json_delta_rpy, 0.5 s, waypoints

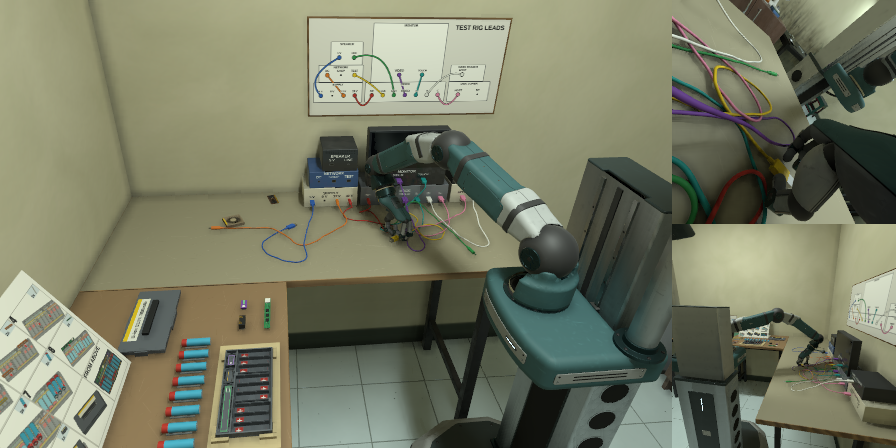R 254 -481 825, 11 11 -99, -56 83 3, 11, tips 17 28 106, 18 65 108, 6 43 74. Base. Camera 598 764 1633, -10 -85 -51, -99 11 2

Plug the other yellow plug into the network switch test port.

{"arm": {"position": {"x": -0.2, "y": -0.2, "z": -7.4}, "rotation": {"roll": -0.2, "pitch": -0.1, "yaw": -0.1}, "grip": 0.08, "thumb": {"thumb_x": 0.9, "thumb_y": 5.0, "thumb_z": -0.6}, "index": {"index_x": 0.0, "index_y": -4.1, "index_z": 0.1}, "middle": {"middle_x": 0.0, "middle_y": 0.0, "middle_z": -0.4}}}
